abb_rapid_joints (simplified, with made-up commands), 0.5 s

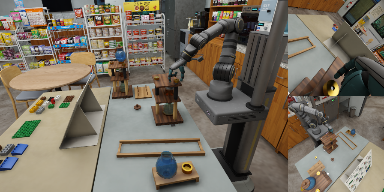R joints -47 -34 -23 136 -39 47 45, 362 68 270, 0 -1 -100, 100 -1 0, 30, tips 13 10 104, 12 68 105, 6 37 62. Torso joints 505. Base. Camera 602 885 615, -7 -89 -46, -99 11 -5
MoveAbsJ [-47.2,-34.2,-22.6,136.4,-39.3,46.6,45.0], v10, fine, tool0;
g_MoveTo 30.3;
Set_thumb [12.7,9.7,104.2];
Set_index [12.3,68.4,105.4];
Set_middle [5.5,36.7,61.9];
Set_torso [504.8];
Set_base [0.0,0.0,0.0];

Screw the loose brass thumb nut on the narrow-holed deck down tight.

MoveAbsJ [-51.1,-28.0,-27.1,131.5,-36.3,42.7,39.3], v50, fine, tool0;
g_MoveTo 20.4;
Set_thumb [12.6,11.3,104.6];
Set_index [12.3,67.8,105.4];
Set_middle [5.6,36.7,62.2];
Set_base [0.0,-0.1,0.0];
